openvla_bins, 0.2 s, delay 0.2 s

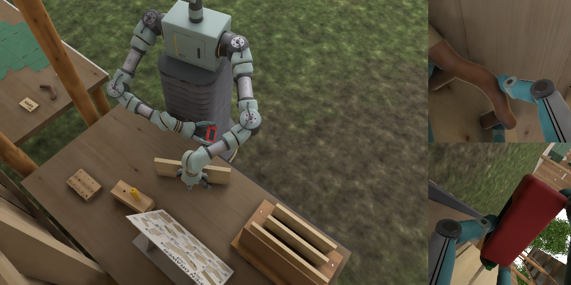R -31 -22 1550, 89 34 32, 44 -40 -80, 82, tips 0 -9 144, 64 42 148, -48 37 151. L -108 193 1401, -11 50 86, -16 84 -51, 84, tips 0 3 144, 59 -40 147, -65 -39 147. Base. Camera 2141, 2 -52 -86

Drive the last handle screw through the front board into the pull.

128 131 126 128 128 128 120 128 128 128 128 128 128 128 128 128 128 128 128 128 128 128 125 128 128 128 128 128 128 128 128 128 128 128 128
